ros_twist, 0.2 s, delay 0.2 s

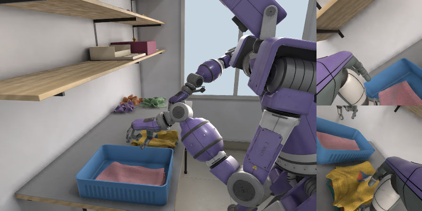R 402 -267 163, 11 8 -99, 81 57 14, 28, tips 15 17 124, 15 77 125, 6 44 74, -10 40 66. L 519 85 187, 42 1 -91, -91 -1 -42, 26, tips 15 -18 124, 15 -75 126, 6 -43 75, -10 -40 66. Base. Camera 291 752 569, 19 -93 -32, -98 -19 -3

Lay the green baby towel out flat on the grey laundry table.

right_twist: {linear: {x: 0.000, y: 0.000, z: 0.000}, angular: {x: 0.00, y: 0.00, z: 0.00}}
right_gripper: {position: 0.027}
right_thumb: {thumb_x: 0.000, thumb_y: 0.000, thumb_z: 0.000}
right_index: {index_x: 0.000, index_y: 0.000, index_z: 0.000}
right_middle: {middle_x: 0.000, middle_y: 0.000, middle_z: 0.000}
right_ring: {ring_x: 0.000, ring_y: 0.000, ring_z: 0.000}
left_twist: {linear: {x: 0.000, y: 0.000, z: 0.000}, angular: {x: 0.00, y: 0.00, z: 0.00}}
left_gripper: {position: 0.026}
left_thumb: {thumb_x: 0.000, thumb_y: 0.000, thumb_z: 0.000}
left_index: {index_x: 0.000, index_y: 0.000, index_z: 0.000}
left_middle: {middle_x: 0.000, middle_y: 0.000, middle_z: 0.000}
left_ring: {ring_x: 0.000, ring_y: 0.000, ring_z: 0.000}
cmd_vel: {linear: {x: 0.004, y: -0.041}, angular: {z: -0.01}}
